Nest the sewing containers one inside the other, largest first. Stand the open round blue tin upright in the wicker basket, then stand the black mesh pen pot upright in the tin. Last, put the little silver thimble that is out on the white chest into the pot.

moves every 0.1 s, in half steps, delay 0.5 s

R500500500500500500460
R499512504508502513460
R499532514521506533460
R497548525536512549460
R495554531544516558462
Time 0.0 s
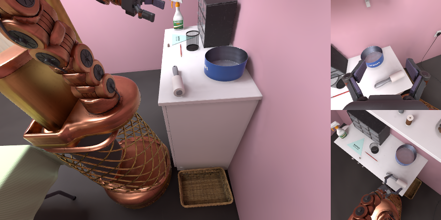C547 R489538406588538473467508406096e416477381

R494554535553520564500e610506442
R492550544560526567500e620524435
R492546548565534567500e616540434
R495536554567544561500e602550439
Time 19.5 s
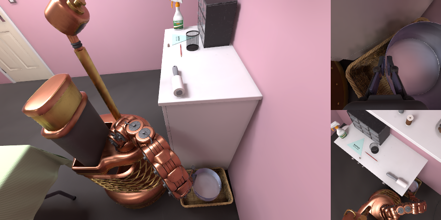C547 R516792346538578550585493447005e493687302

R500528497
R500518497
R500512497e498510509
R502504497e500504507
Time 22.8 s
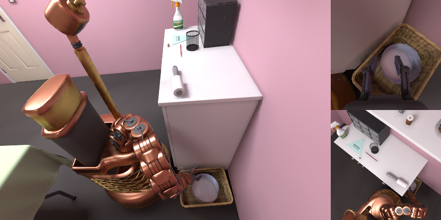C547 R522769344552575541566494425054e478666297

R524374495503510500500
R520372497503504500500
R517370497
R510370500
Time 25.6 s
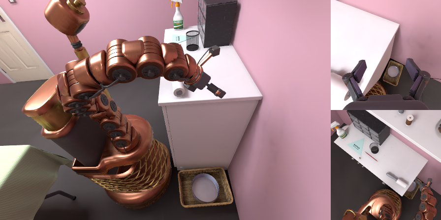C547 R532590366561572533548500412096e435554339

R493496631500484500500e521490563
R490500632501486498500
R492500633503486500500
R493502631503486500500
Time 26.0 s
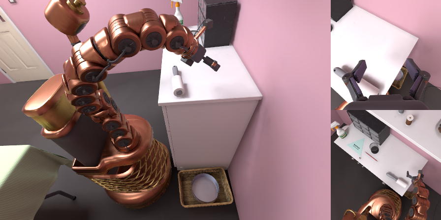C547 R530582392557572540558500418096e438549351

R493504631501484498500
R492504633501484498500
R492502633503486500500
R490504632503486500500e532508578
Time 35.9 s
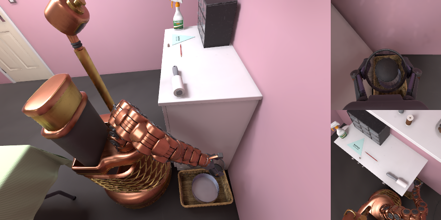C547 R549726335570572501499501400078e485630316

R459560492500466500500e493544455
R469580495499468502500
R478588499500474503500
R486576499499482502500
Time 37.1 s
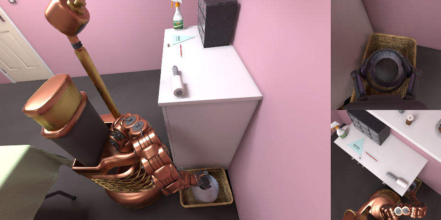C547 R534771333567572520527502404078e485669301

R501540498
R501560498497498500500
R499570502
R498578503
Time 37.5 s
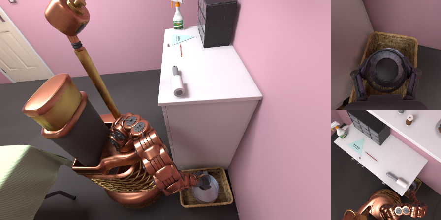C547 R534771333567572520527502404078e485669301

R501578498
R497580500
R496576499499502502500
R497568500
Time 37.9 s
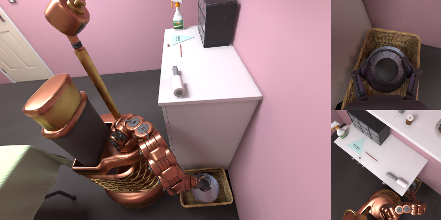C547 R534782333566572520528501404078e489679304

R499556502
R498540499
R498526499
R496520502
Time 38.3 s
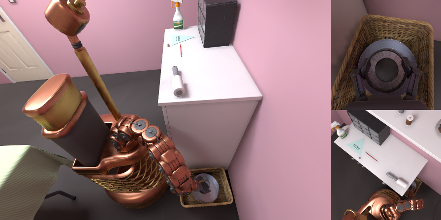C547 R534799333566572520528501404078e494694309

R497516500
hold
hold
hold
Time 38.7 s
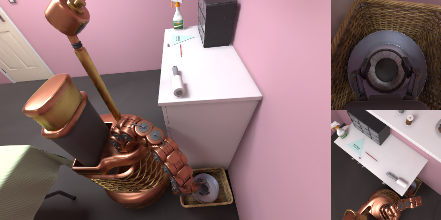C547 R535808333566572520528501404078e496703312

hold
R500502500
R500504500500500500517
hold
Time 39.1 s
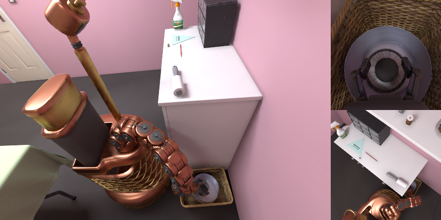C547 R534810333566572519527501404078e496705313

hold
hold
hold
hold
R500496500
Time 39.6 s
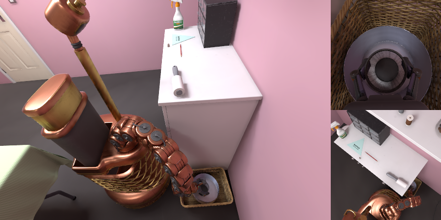C547 R534810333566572520527501404085e496705313

R500478500
R500456500
R500428500
R499408502502500501460
R504388498500500500460
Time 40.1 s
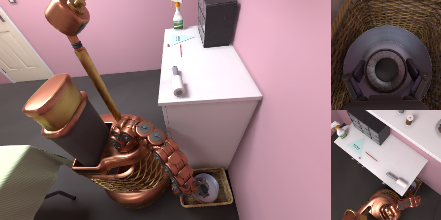C547 R534810333566572519527501404095e496705313

R503382502502500501460
R504380501500500503460
R509378502502498501462
R510374503502498501500
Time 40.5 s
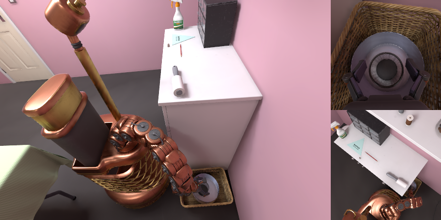C547 R534799333566573519527500404095e494692308

R513372499500500500500
R513372502
R513372502500500503500
R513372502
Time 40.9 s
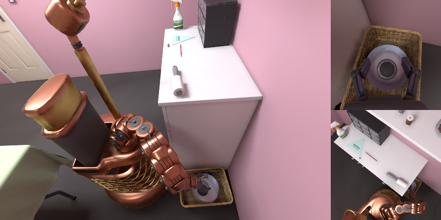C547 R535774333566573518527500404070e487668303

R514370505
R512370504
R514368501
R513366499499500502500
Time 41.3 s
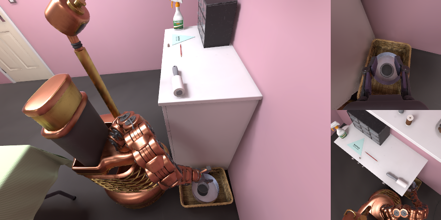C547 R537748333565574517526500404045e481643303

R512362501
R510358503502498501500
R512358501
R510356503
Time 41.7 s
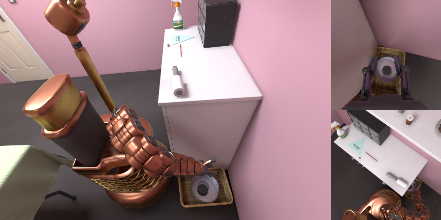C547 R539721334564575517526500403045e472619308

R509356502500498500500
R507356500500498500500e450432520
R506358502502496501500e455440517
R506358499e464440518
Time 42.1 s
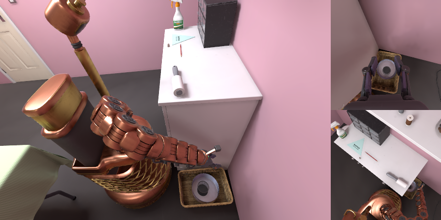C547 R542692334564575517526499404045e461598315

R504358505e471440523
R503356510500498500500
R501358518
R497362530500498500500
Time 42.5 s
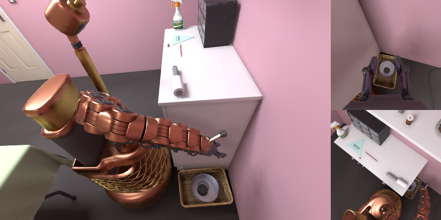C547 R543662335563576518528499404045e450582320

R490366547501498498500
R485370561501498498500e480444547
R479386579502490501500
R475402591502482501500
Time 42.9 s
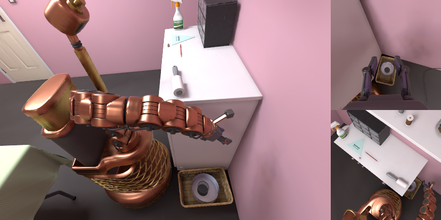C547 R543633336562576519529500404045e445569326

R469422606500474500500
R464434620501468498500
R458452631503466500500
R456468634502466501500
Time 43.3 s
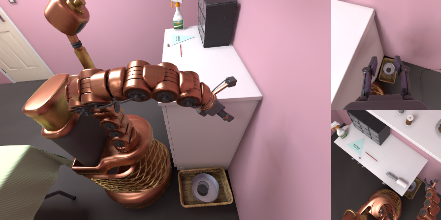C547 R540605347563575520531499405045e441557336

R454482637502468501500e497490535
R454494640502470501500e498494536
R454500640502472501500e499494542
R454504640502472501500e503492547
